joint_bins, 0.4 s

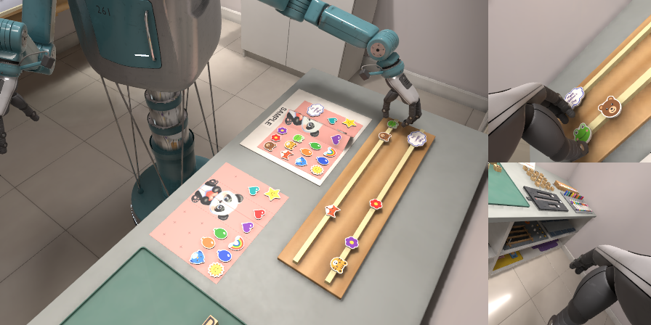R joints 27 10 -29 122 1 -104 31, 456 -121 171, 0 0 -100, 100 0 0, 96, tips 15 -12 123, 21 106 124, 4 106 125. L joints -50 26 72 75 61 -45 -2, -41 758 53, 0 0 -100, -34 -94 0, 42, tips 15 -18 125, 21 -76 125, 4 -75 125. Torso joints 359. Base. Camera 915 604 781, -65 -22 -73, -32 95 0

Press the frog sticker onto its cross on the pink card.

128 128 128 128 128 128 128 255 128 128 128 128 128 128 128 128 128 129 129 126 123 135 131 116 114 128 128 128 128 128 128 128 128 128 128 128 128 128
